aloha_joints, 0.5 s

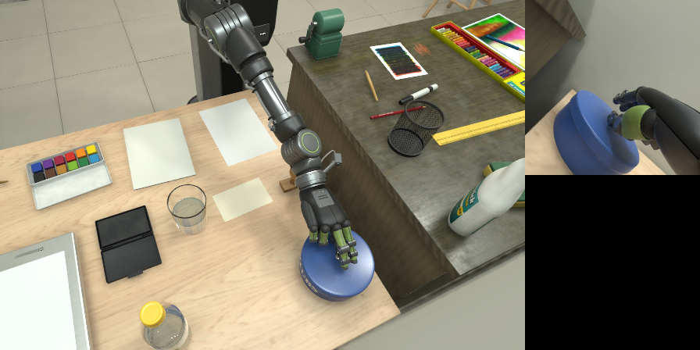R joints 111 0 15 48 62 17 -73, 781 -101 55, 52 -8 -85, 85 -5 53, 27, tips 23 63 104, 29 105 108, 8 107 112, -12 47 55, -25 46 51. Torso joints 452. Camera 941 -385 688, -49 29 -82, 41 91 8
[1.930, 0.000, 0.260, 0.837, 1.084, 0.304, -1.270, 0.32, 0.023, 0.063, 0.104, 0.029, 0.105, 0.108, 0.008, 0.107, 0.112, -0.012, 0.047, 0.055, -0.025, 0.046, 0.051, 0.452]

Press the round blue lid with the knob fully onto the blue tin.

[2.231, 0.031, 0.260, 1.112, 1.222, 0.322, -1.377, 0.38, 0.022, 0.059, 0.107, 0.026, 0.105, 0.108, 0.007, 0.107, 0.113, -0.012, 0.047, 0.055, -0.025, 0.046, 0.051, 0.452]
